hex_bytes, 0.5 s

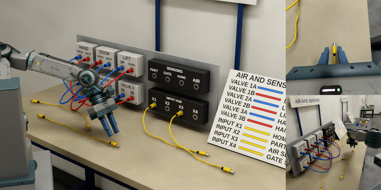R -123 787 1638, 40 86 -31, -61 0 -79, 25. Base. Camera 847, 0 36 93, 100 1 0

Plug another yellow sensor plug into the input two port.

7F28188167E7802834C6D800800800
